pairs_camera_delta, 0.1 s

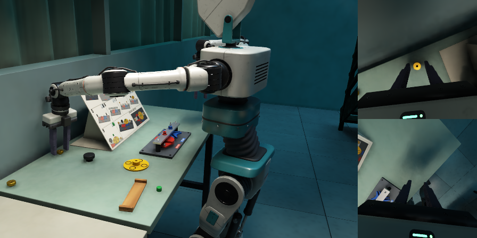R 114 -121 1582, -3 95 31, 97 -5 24, 42. L -492 125 1240, -15 91 37, 51 -25 82, 50. Base. Camera 541, 3 -95 -31

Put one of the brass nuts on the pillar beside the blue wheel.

R: position x=+0 y=+0 z=+0 | L: position x=-1 y=+2 z=+2 rotation rx=+0.0 ry=+0.0 rz=+0.1 | base forward=+0 left=+0 turn_left=+0.0
